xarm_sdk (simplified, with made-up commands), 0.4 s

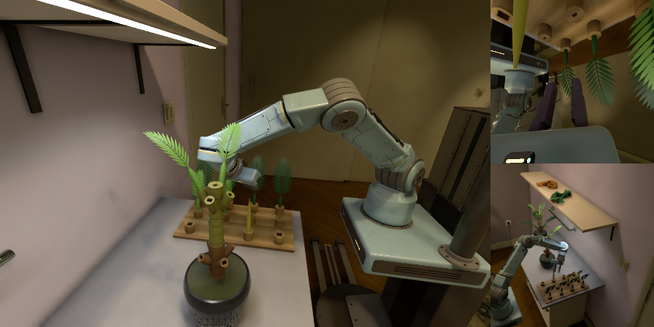R 551 95 959, -43 -49 -76, 84 -52 -14, 23. Base. Camera 470 763 1313, 13 -91 -38, -99 -15 3
arm.set_servo_cartesian([550.9, 95.4, 958.7, -169.6, 39.7, 65.1])
arm.set_gripper_position(270)
base.move(0.0, 0.0, 0.0)

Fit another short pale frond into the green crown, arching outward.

arm.set_servo_cartesian([631.5, 103.3, 903.9, -176.3, 48.2, 69.4])
